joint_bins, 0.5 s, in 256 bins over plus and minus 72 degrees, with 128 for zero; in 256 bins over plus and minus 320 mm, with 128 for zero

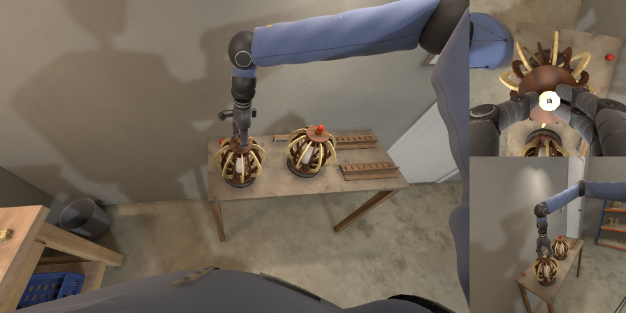R joints 98 16 -105 107 -76 3 164, 668 55 261, 0 1 -100, 96 29 0, 22, tips 0 -23 177, 15 21 178, -15 21 177. Torso joints 856. Base. Head 8 53. Camera 131 7 863, 60 8 -80, 14 -99 0

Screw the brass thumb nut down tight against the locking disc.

136 126 117 129 138 133 74 51 128 123 129 128 132 129 128 132 129 129 128 128 128 128 128
